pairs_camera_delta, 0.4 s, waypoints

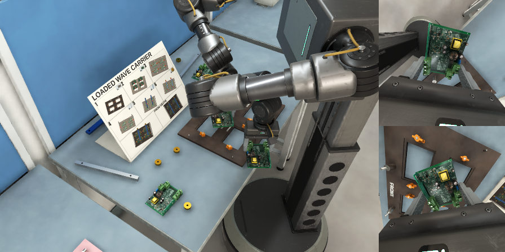R 128 -50 1370, 1 69 73, -100 -1 2, 80. L 249 79 1245, 1 69 72, -100 -2 3, 79. Base. Camera 1049, -1 -69 -73

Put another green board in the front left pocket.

R: position x=+1 y=-1 z=+0 rotation rx=+0.0 ry=+0.3 rz=+0.3 grip=-10 | L: position x=+0 y=-1 z=+0 rotation rx=-0.1 ry=+0.0 rz=+0.0 grip=-10 | base forward=+9 left=-1 turn_left=-13.4
